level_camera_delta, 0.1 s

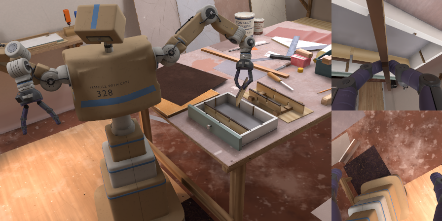R -542 677 1072, 23 90 -37, -97 25 2, 126, tips 0 -74 146, 0 74 147. L 342 829 1562, -17 82 -54, 89 -10 -44, 1, tips 0 8 145, 0 -10 146. Base. Camera 981, -4 52 86, 100 8 0

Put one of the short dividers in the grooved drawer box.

R500500500500500500500 L469500491500520500499t500472481i500543468 B500500500
